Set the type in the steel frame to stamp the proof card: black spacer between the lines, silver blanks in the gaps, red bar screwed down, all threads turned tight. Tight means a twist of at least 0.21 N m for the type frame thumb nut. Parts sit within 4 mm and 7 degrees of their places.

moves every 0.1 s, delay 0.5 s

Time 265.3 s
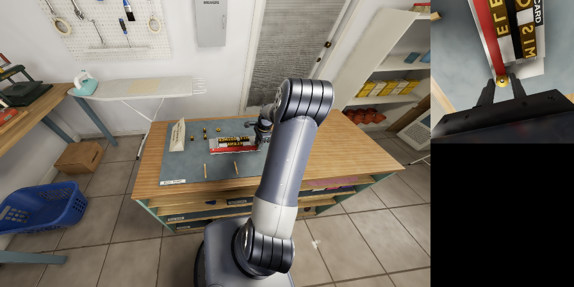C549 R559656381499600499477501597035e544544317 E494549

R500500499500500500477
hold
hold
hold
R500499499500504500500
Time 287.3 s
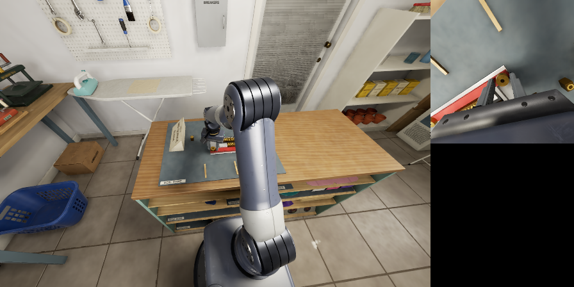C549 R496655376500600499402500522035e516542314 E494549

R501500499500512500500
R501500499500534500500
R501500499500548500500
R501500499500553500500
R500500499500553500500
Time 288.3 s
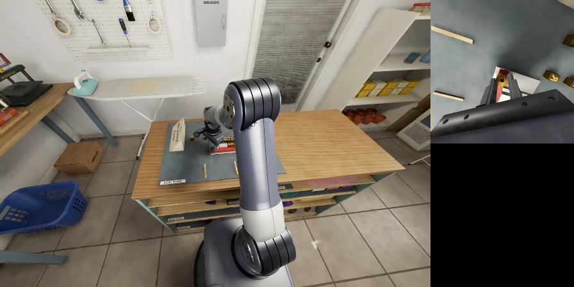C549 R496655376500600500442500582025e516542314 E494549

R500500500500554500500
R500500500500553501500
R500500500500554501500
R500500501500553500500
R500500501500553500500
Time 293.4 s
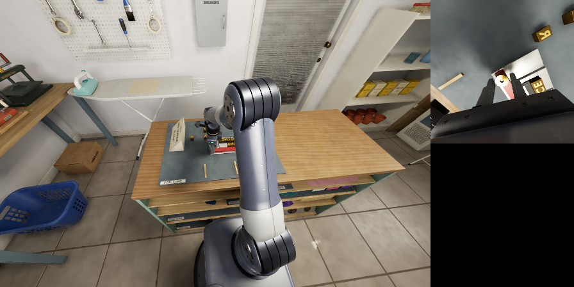C549 R496655376500600500505500600035e516542314 E494549

R501500499501459500500
R501499499500480500500
hold
hold
R500500500500500500477
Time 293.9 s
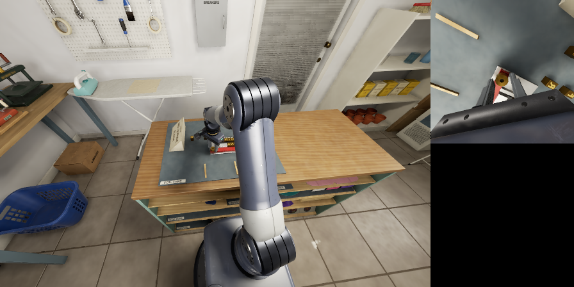C549 R496655376500600499417501556035e516542314 E494549

hold
R501499499
hold
hold
hold
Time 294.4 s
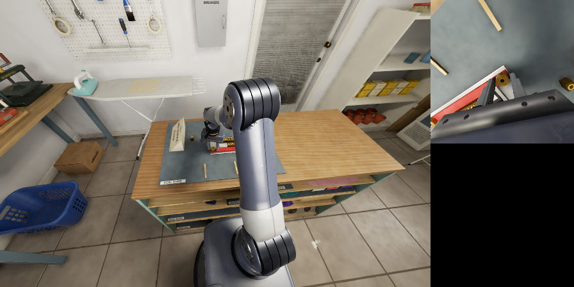C549 R496655376500600500403500522035e516542314 E494549

R501499499500512501500
R501499499500533501500
R501499499500548500500
R500499499500553500500
R500499499500554500500
R500499499500553500500
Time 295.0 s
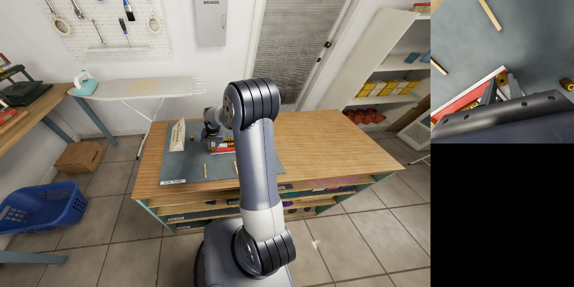C549 R496655376500600500402500522027e516542314 E494549

R500499499500554501500
R500499500500554501500
R500499500500554500500
R500499500500554500500
R500499500500554501500
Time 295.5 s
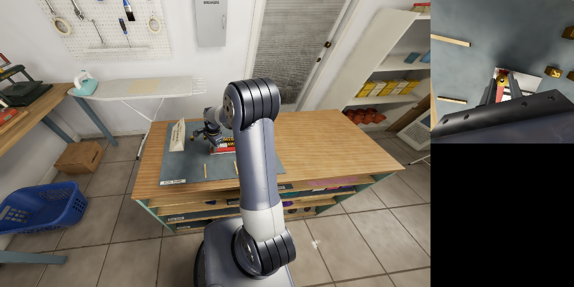C549 R496655376500600500450501587027e516542314 E494549

R500499500500554501500
R500499501500554500500
R500499501500553500500
R500499501501554501500
R500499501501553501500
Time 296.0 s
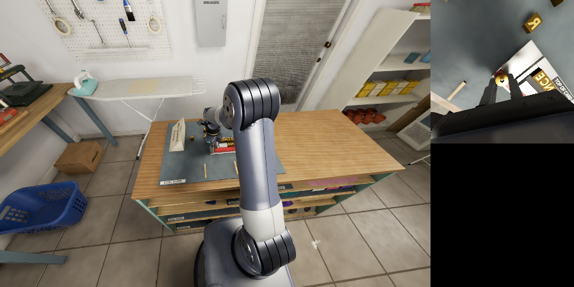C549 R496655376500600499546500589027e516542314 E494549

R501499501501554500500
R501499501500553500500
R501499501500553500500
R501499501501553500500
R501499501501553500500
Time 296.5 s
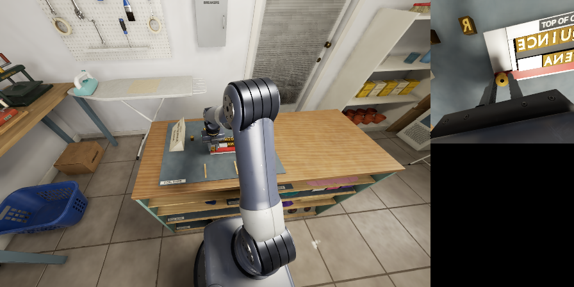C549 R496655375500600499600500508027e516542314 E494549

R502499501501554500500
R502499500500554500500
R502499500500553500500
R502499500500553500500
R502499500500553500500
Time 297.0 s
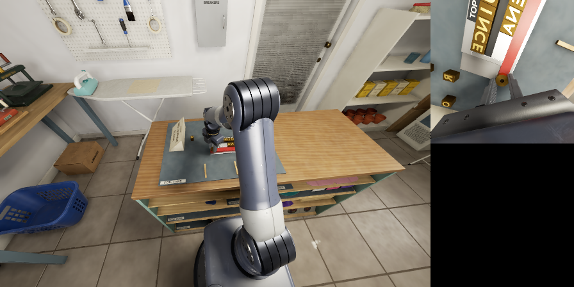C549 R496655376500600499560499420027e516542314 E494549

R502499500500542500500
R502499499500521500500
hold
hold
R502499499500499500510
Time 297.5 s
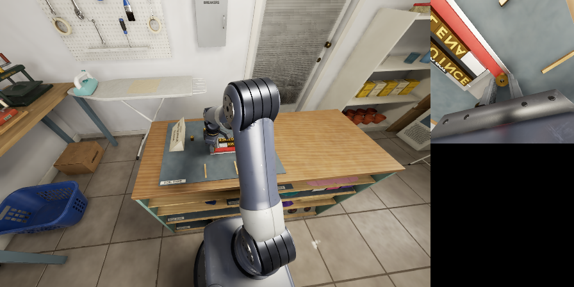C549 R496656376500600499464499407027e516542314 E494549

R502499499500499500508
hold
hold
R500500499500496500500
R500500499500478500500
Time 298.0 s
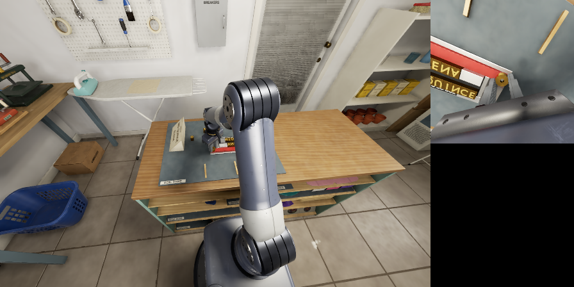C549 R496656376500600500432500427027e516542314 E494549

R501499500500458500500
R501499500500448500500
R501499499500446500500
R500499499500447500500
R501499499501446500500
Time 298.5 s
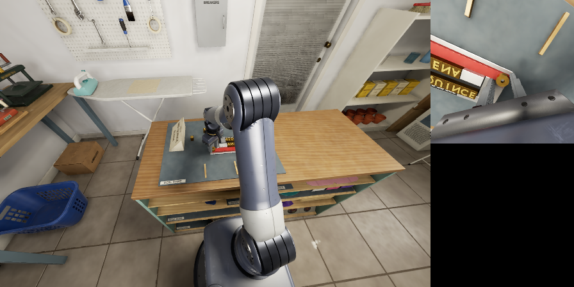C549 R496656376500600500434500425035e516542314 E494549

R501500499501446500500
R501500499500447500500
R500499500500447500500
R501499500500446500500
R501499499500446500500
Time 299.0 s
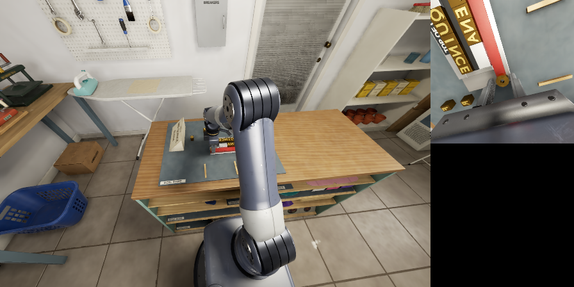C549 R496655376500600499518499402035e516542314 E494549

R501500499500447500500
R500499499500446500500
R501499500500447500500
R501499500500447500500
R501500499500446500500
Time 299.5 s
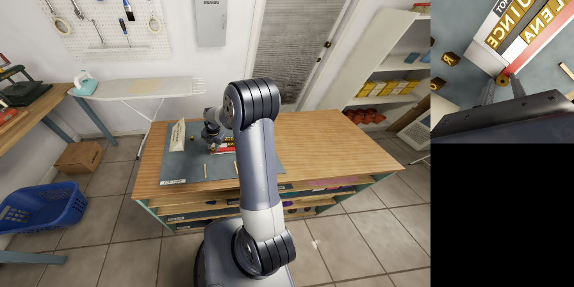C549 R496655376500600500593500464035e516542314 E494549

R500500499501447500500
R500499499501446500500
R501499499500447500500
R501499499500446500500
R501500500501446500500
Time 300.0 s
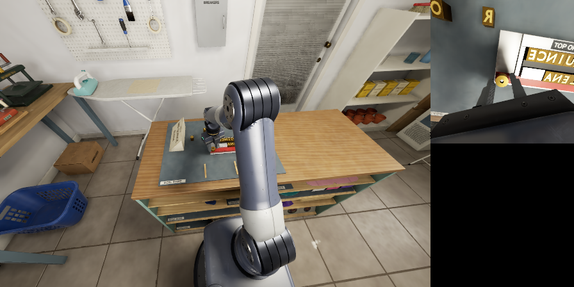C549 R496655376500600499581501559035e516542314 E494549

R501499500501446500500
R501499499500446499500
R501499499500446499500
R500500499500447500500
R500500499500450501500
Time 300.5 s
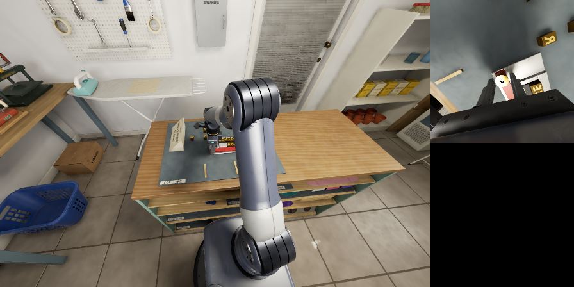C549 R496655376500600499494501600035e516542314 E494549

R501499499500469500500
R501499500501489500500
hold
R501499499500500500477
hold
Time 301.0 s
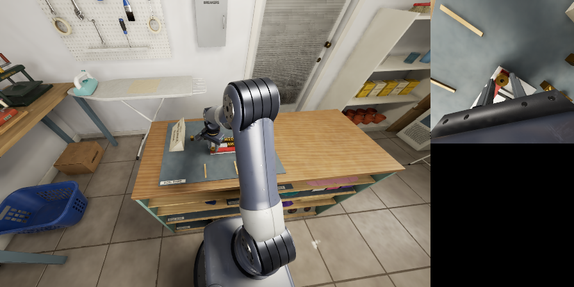C549 R496656376500600499412501548035e516542314 E494549

hold
hold
R501500499500504500500
R501500499500523500500
R501500499500543500500
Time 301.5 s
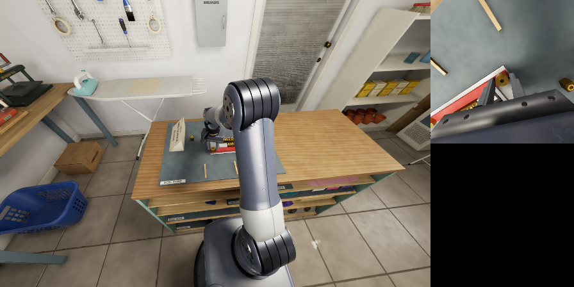C549 R496655376500600500402500522029e516542314 E494549

R501500499500551501500
R500500499500552501500
R500500499500554500500
R500500500500555500500
R500500500500554501500
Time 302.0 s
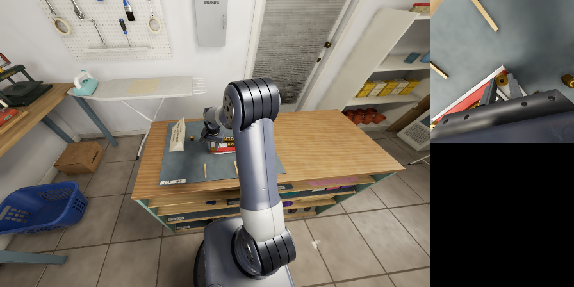C549 R496655376500600500407500536027e516542314 E494549

R500500500500554501500
R500500500500553500500
R500500500500554500500
R500500500500554501500
R500500500500555501500
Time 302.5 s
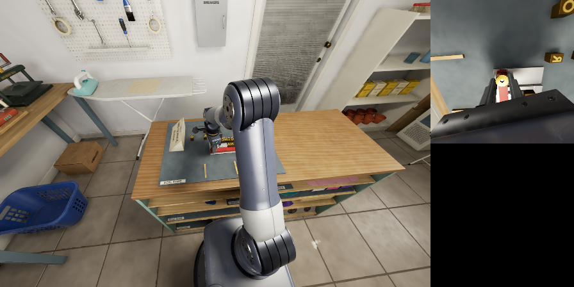C549 R496656376500600500478500598027e516542314 E494549

R500500500500554501500
R501500500500554501500
R501500500500553501500
R501500500500553500500
R501500500500553500500
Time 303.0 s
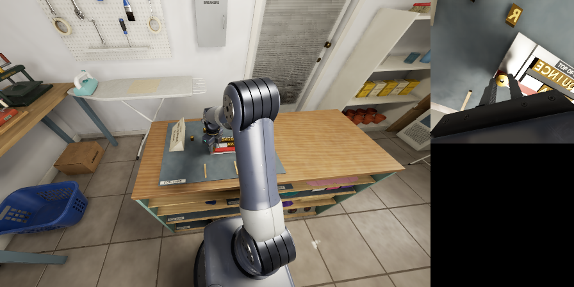C549 R496656376500600500571500571027e516542314 E494549

R501500500500554501500
R501500500500553500500
R501500500500553500500
R501500500500554500500
R501500500500555500500
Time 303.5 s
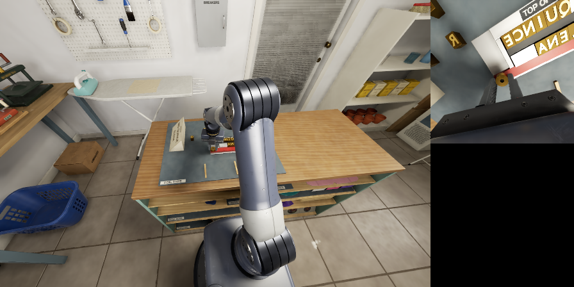C549 R496656376500600500598500478027e516542314 E494549

R501500500500553500500
R501500500500553500500
R501500500500553500500
R501500500500550500500
R501500500500532500500
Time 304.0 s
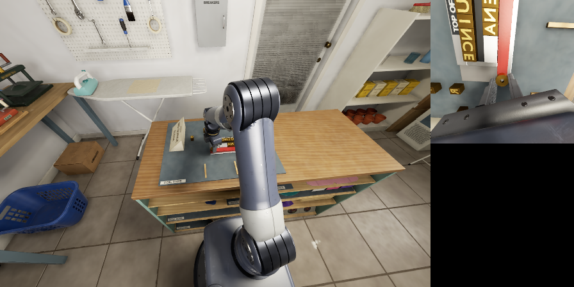C549 R496656376500600499533499405027e516542314 E494549

hold
hold
R501500499500500500500
R501500499500500500510
R501500499500500500508
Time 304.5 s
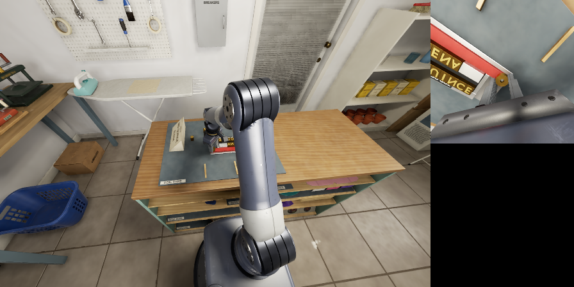C549 R496656376500600500440500420027e516542314 E494549

hold
R501499500
R501499500500496500500
R501499499500478500500
R501499499500458500500
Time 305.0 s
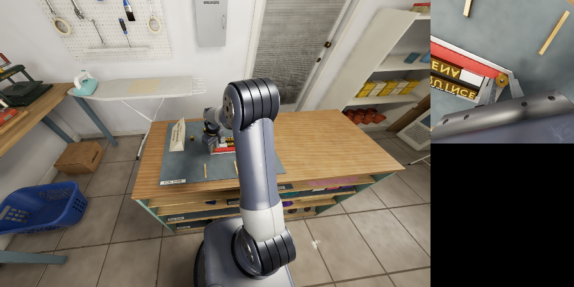C549 R496656376500600500432500427034e516542314 E494549

R500499499500449500500
R500500499500447500500
R501500499500446500500
R501499500500447500500
R501499500500447500500
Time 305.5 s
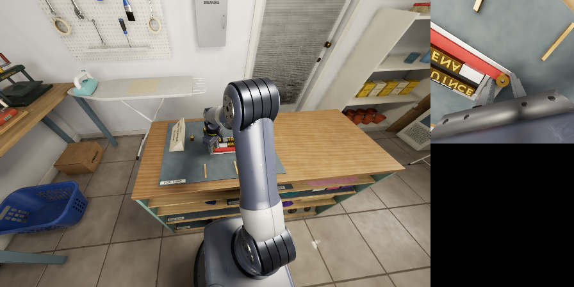C549 R496656376500600500451500413035e516542314 E494549

R501499499500446500500
R501500499500446500500
R500499499500446500500
R500499499500447500500
R501499500500447500500
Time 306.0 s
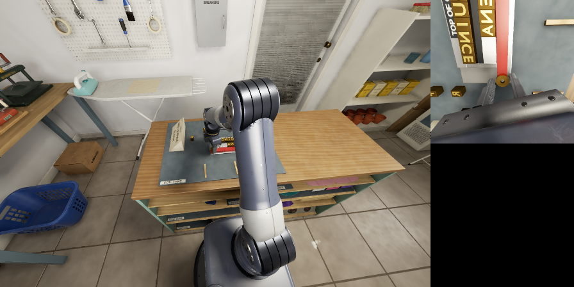C549 R496656376500600500546499411035e516542314 E494549

R501500500500446500500
R501500499500446500500
R501499499500447500500
R501499499500446500500
R500499499500447500500
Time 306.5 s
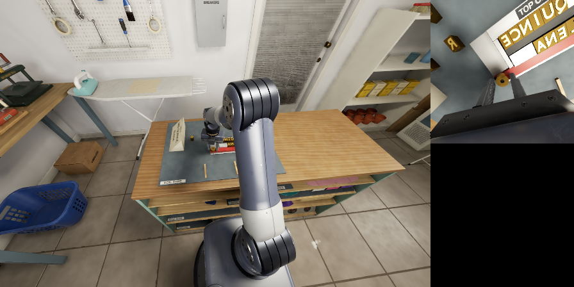C549 R496656376500600500600500492035e516542314 E494549

R500499499500447500500
R501499500500447500500
R501500500500446500500
R501500499500447500500
R500499499501446500500
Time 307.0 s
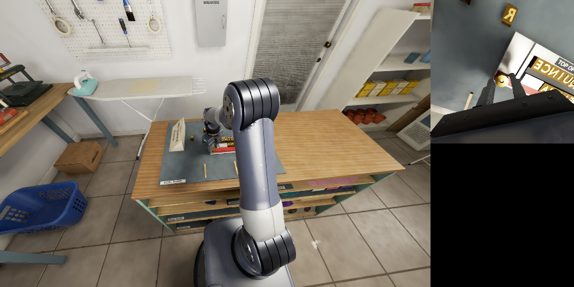C549 R496656376500600500560500580035e516542314 E494549

R501499499501446500500
R501499499500446500500
R501500500500447500500
R500500500500450500500
R501499499500468500500
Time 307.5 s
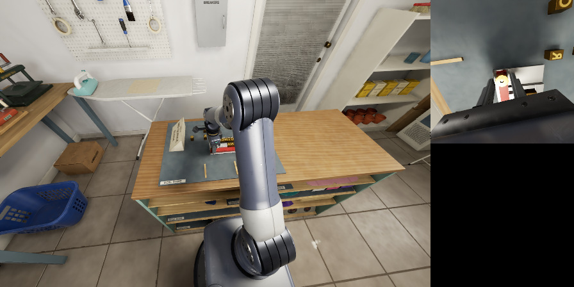C549 R496656376500600499465501594035e516542314 E494549

R501499499
hold
R500500499500500500477
hold
hold
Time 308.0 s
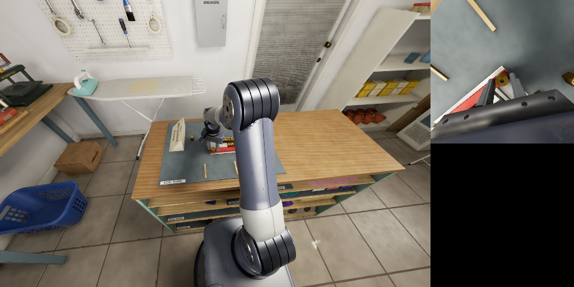C549 R496656376500600500403500526035e516542314 E494549

R501499500
R501499500500504500500
R501499500500522500500
R501499500500542500500
R501499500500551500500
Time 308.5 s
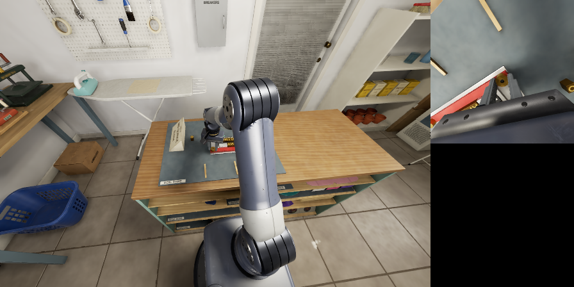C549 R496656376500600499402500522026e516542314 E494549

R501499500500549500500
R501499500500538500500
R501499500501525500500
R501499500501519500500
R501499500500518500500
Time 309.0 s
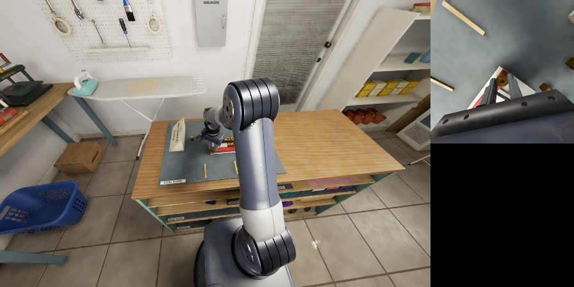C549 R496656376500600499420501560025e516542315 E494549

R501499500500517501500
R501499500500520501500
R501499500500532500500
R501499500500545500500
R501499500500551500500
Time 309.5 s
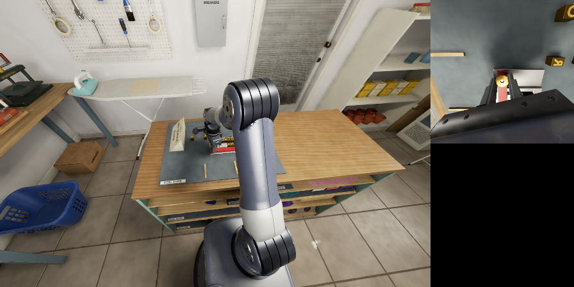C549 R496656376500600499466501594025e516542314 E494549

R501499500500552500500
R501499500500552500500
R501499500500553500500
R501499500500552500500
R501499500500553500500
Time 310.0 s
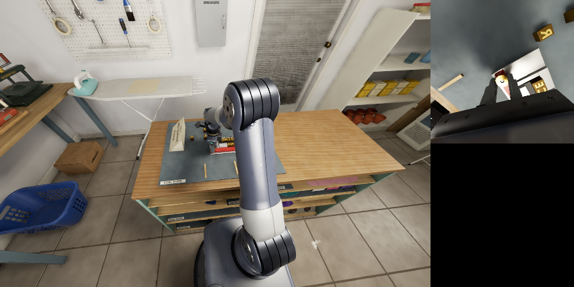C549 R496656376500600499525501597025e516542315 E494549

R501499500500553500500
R501499500500552500500
R501499500500552500500
R501499500500551500500
R501499500500540500500
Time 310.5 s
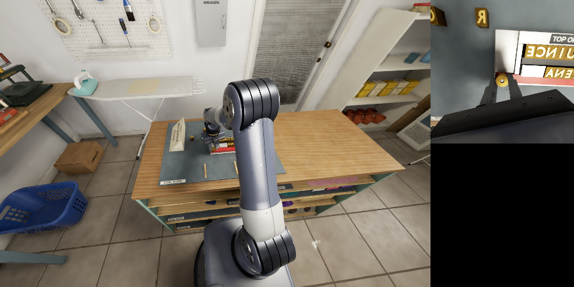C549 R496656376500600500595500532025e516542314 E494549

R501499500500527500500
R501499500500522501500
R501499500500520501500
R501499500500520500500
R501499500500521500500
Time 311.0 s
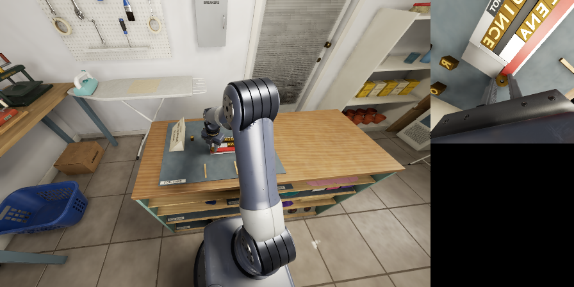C549 R496656376500600500581500442025e516542314 E494549

R501499500500520500500
R501499500500520500500
R501499500500520500500
R501499500500521500500
R501499500500521500500
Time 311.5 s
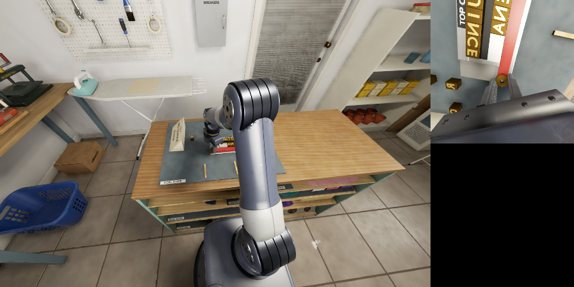C549 R496656376500600499551500414025e516542315 E494549

R501499499500496500500
hold
hold
hold
hold
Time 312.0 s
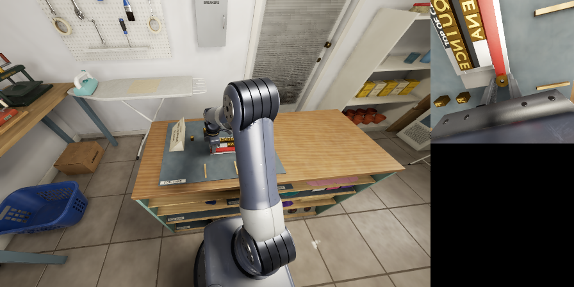C549 R496656376500600499516499401025e516542315 E494549

R501499499500502500500
R501499499500506500500
R501499499500510500500
R500499499500511500500
R500499499500511500500
R501499499500510500500
hold
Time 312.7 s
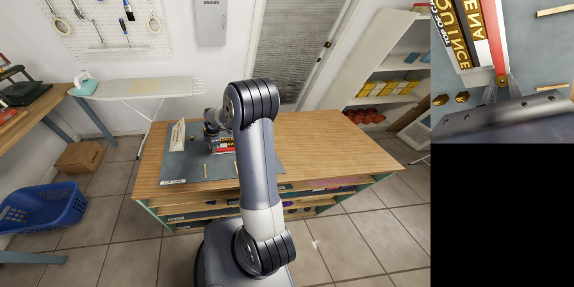C549 R496656376500600499521499402025e516542314 E494549

hold
hold
R501499499500502500511
hold
hold
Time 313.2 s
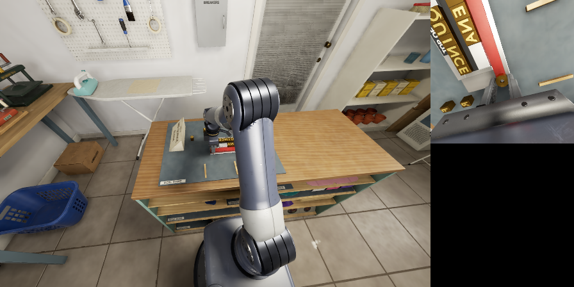C549 R496656376500600499506499400025e516542314 E494549

hold
R500496500
R500490500
R503480501
R509469504
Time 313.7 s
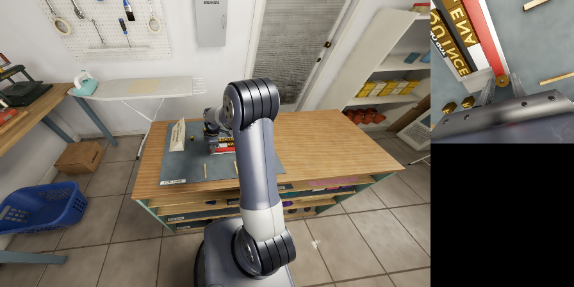C549 R496656376500600499504499400036e516542314 E494549

R514460508
R519455512
R521454514500500500540
R523453515500501500540
R522456514500500500540
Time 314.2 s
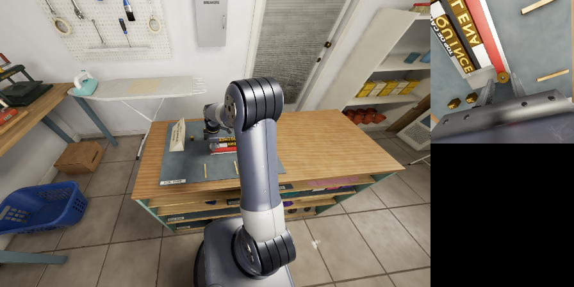C549 R497650376500600499503499400036e517541313 E494549

R520461513500500500540
R517470511500500500540
R512480507500500499540
R507490504500500499533
R503499501
